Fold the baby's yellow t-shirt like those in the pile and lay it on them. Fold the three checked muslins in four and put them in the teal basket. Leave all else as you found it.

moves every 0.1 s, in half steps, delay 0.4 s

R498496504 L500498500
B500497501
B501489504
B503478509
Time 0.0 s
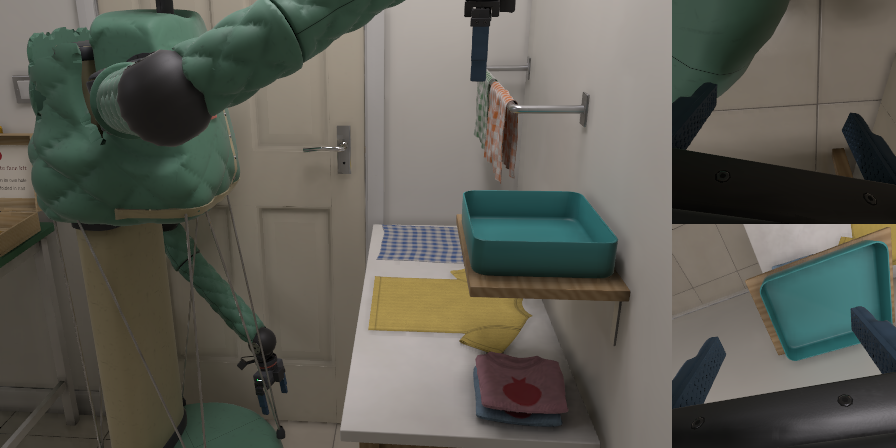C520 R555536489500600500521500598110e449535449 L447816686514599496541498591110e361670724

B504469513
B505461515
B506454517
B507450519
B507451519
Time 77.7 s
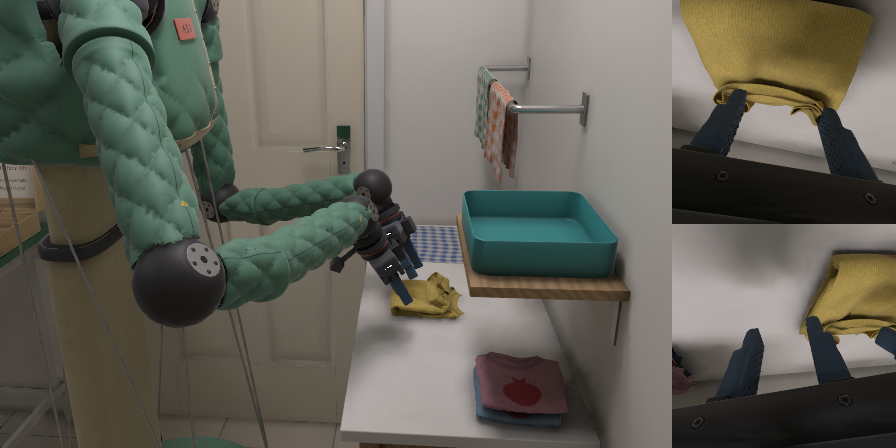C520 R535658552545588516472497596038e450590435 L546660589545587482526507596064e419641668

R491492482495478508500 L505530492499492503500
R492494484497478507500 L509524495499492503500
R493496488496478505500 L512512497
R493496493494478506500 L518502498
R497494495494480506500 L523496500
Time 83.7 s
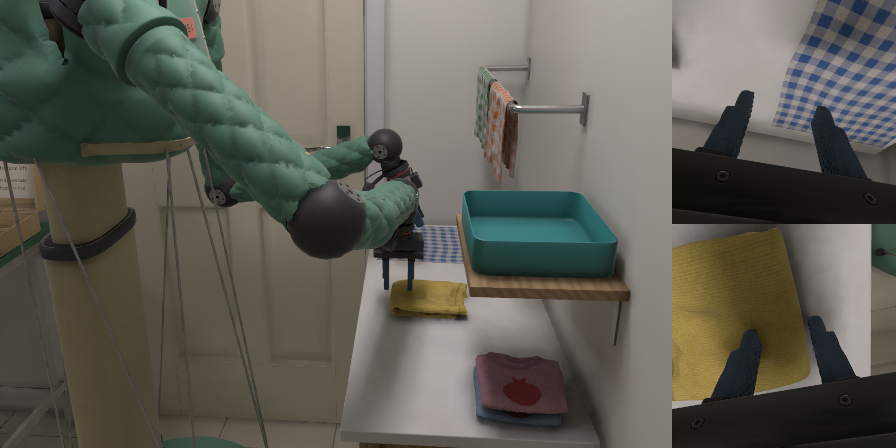C520 R535670587500600500401500511042e496584471 L554649643542591495510500599052e419636690

R499514498 L487496506
R497514499 L489496502
L493498500
hold
hold
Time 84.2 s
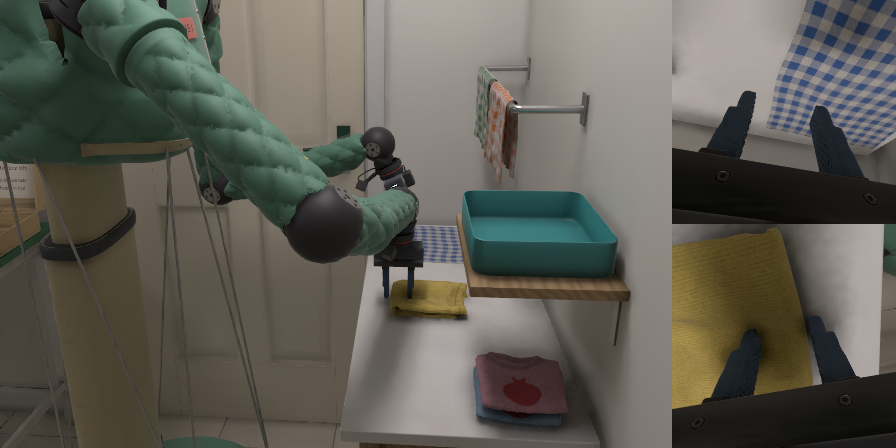C520 R535675587500600500401500511042e495586472 L549648646542591495510500599049e415635693

hold
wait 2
L498496497
hold
L498496497
hold
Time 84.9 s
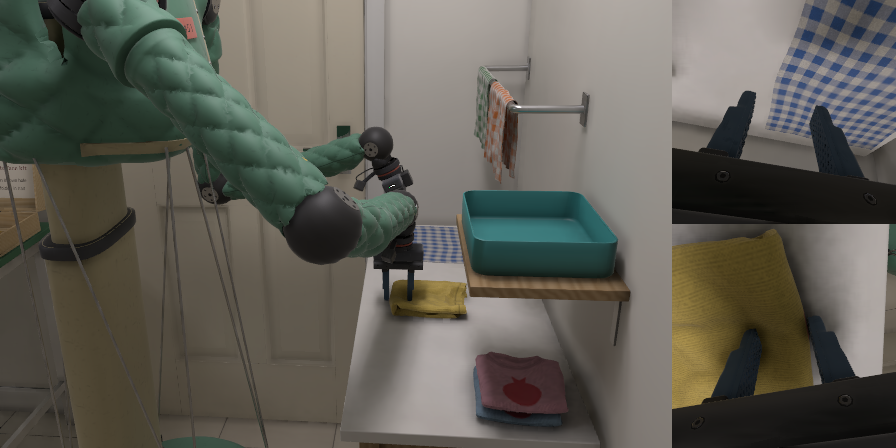C520 R535676587501600500401501511042e495586472 L549648646542591495510500599049e413635694

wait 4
R497502499501498502494
hold
R496500498
R494502499
R494502499498502501494
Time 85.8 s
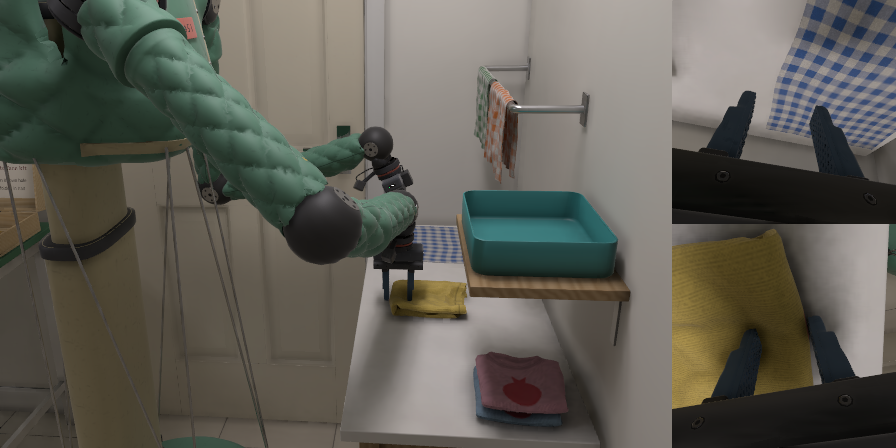C520 R535676587501600500401501510042e495586472 L548648646542591495510500599049e413635693

hold
hold
hold
R494502499501498502494
hold
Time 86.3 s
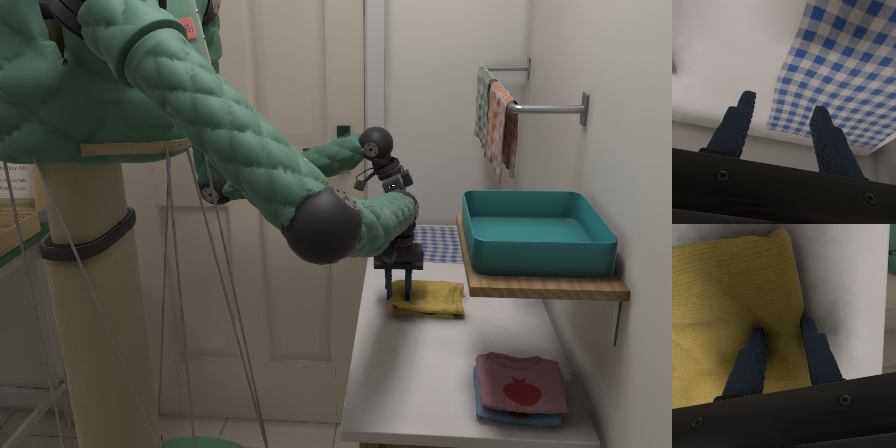C520 R535676587500600500401500511030e495586472 L549648646542591495510500599049e413635693

R494502499500500500500
hold
R494502499500500500493
R494502499
R494502499499500503500
hold
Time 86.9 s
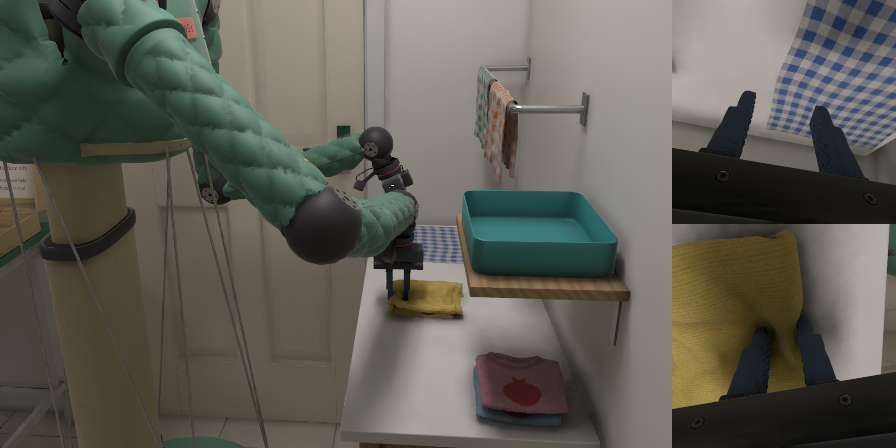C520 R535676587501600500400501510025e495586472 L548648646542591495510500599049e413635693

R494502499501500502493
R494502499500500500500e505498504
R494502499
hold
hold
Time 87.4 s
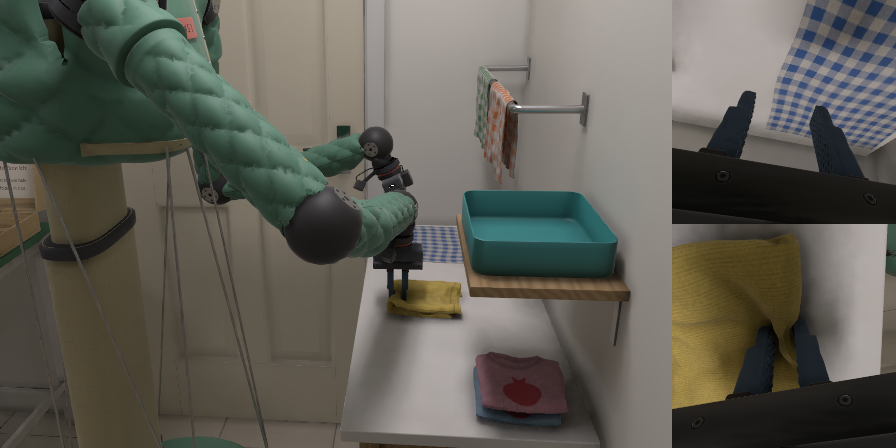C520 R535676587500600500400500510018e495586472 L548648646542591495510500599049e413635693

R496502498501500502496
hold
hold
R497502499
hold
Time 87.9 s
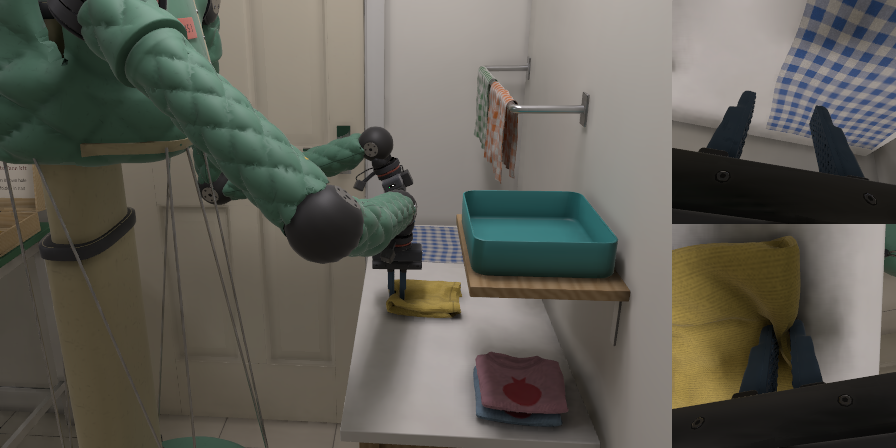C520 R535676587501600500400501510012e495586472 L548648646542591495510500599049e413635693

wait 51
R496486498
R497472499
R502462499500500500495
R502456499
R501452497
R499450498
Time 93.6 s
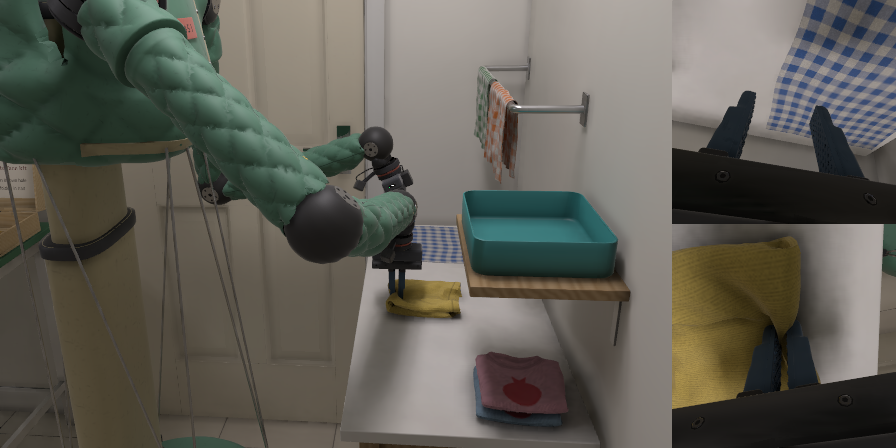C520 R534675587500600500400500510007e495586472 L549648646542591495510500599049e413636693

R502442499498502501500
R503436498499504503500e517474494
R503430498501506502500e516470492
R502426496499506503500
R501426494500506504500
